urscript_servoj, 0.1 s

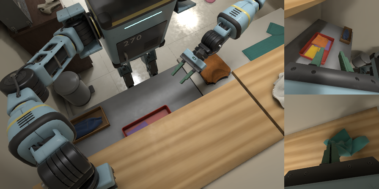R joints 129 44 -97 65 92 -87 25, 618 -387 508, 40 -3 -92, -8 -100 0, 2. L joints 119 54 -121 137 76 -11 9, 341 50 323, 17 -85 -50, -98 -20 1, 45. Torso joints 499. Base. Camera 610 -234 1045, -35 13 -93, 47 88 -6
servoj([2.2440, 0.7627, -1.6932, 1.1277, 1.6105, -1.5228, 0.4331]) # right
rq_move(250) # right
servoj([2.0789, 0.9489, -2.1174, 2.3880, 1.3329, -0.1951, 0.1574]) # left
rq_move(151) # left
set_torso([0.499])
set_base([0.000, 0.000, 0.0000])

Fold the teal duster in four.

servoj([2.2429, 0.7619, -1.6934, 1.1262, 1.6106, -1.5224, 0.4326]) # right
rq_move(248) # right
servoj([2.0791, 0.9486, -2.1183, 2.3874, 1.3341, -0.1943, 0.1561]) # left
